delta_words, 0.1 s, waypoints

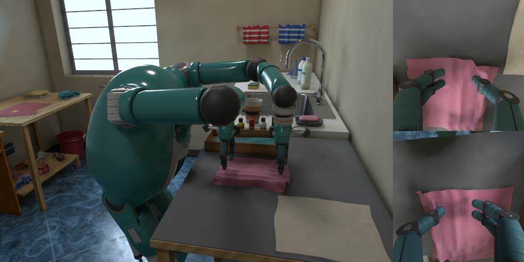R 87 475 978, 0 100 3, 28 -2 96, 49, tips 0 -33 145, 12 33 146, -12 33 146. L 265 473 926, 2 100 2, -28 2 -96, 50, tips 0 34 146, 12 -33 147, -12 -33 146. Base. Camera 524, -1 35 94, 100 4 0

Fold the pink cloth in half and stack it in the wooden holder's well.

R right 1 down 9 away 6 tipaway 1 ccw 1 open 1t500499500i500501500m500501500 L right 2 down 8 away 6 ccw 2 open 1t500500500i500500500m500499500 B500500500
